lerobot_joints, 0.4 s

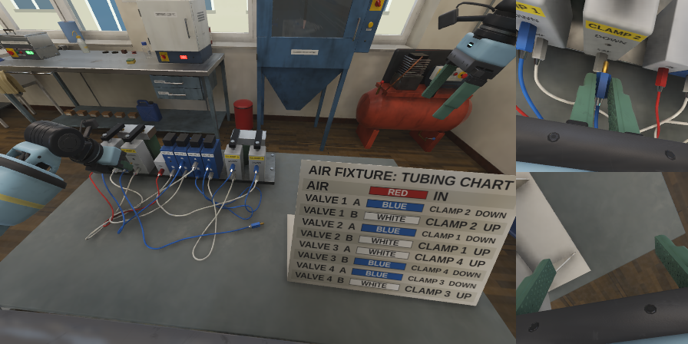R joints 133 35 -93 45 105 -104 -60, 621 -363 1189, 6 17 -98, 95 -31 0, 110. L joints 57 57 -20 92 56 -79 13, 582 484 956, 51 0 -86, 1 -100 1, 15. Torso joints 450. Base. Head 5 44. Camera 170 7 1368, 72 6 -69, 9 -100 0
{"right_j1.pos": 132.8, "right_j2.pos": 35.1, "right_j3.pos": -92.9, "right_j4.pos": 44.6, "right_j5.pos": 105.0, "right_j6.pos": -103.9, "right_j7.pos": -59.6, "right_grip.pos": 100, "left_j1.pos": 56.9, "left_j2.pos": 56.8, "left_j3.pos": -19.9, "left_j4.pos": 91.9, "left_j5.pos": 56.0, "left_j6.pos": -79.5, "left_j7.pos": 13.1, "left_grip.pos": 13, "t1.pos": 449.9, "forward.pos": 0.0, "left.pos": 0.0, "turn_left.pos": 0.0, "pan.pos": 5.0, "tilt.pos": 44.0}

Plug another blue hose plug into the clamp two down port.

{"right_j1.pos": 132.8, "right_j2.pos": 35.1, "right_j3.pos": -92.9, "right_j4.pos": 44.6, "right_j5.pos": 105.0, "right_j6.pos": -103.9, "right_j7.pos": -59.6, "right_grip.pos": 100, "left_j1.pos": 57.3, "left_j2.pos": 56.3, "left_j3.pos": -20.2, "left_j4.pos": 91.3, "left_j5.pos": 55.6, "left_j6.pos": -79.4, "left_j7.pos": 12.9, "left_grip.pos": 0, "t1.pos": 449.9, "forward.pos": 0.0, "left.pos": 0.0, "turn_left.pos": 0.0, "pan.pos": 5.1, "tilt.pos": 43.9}
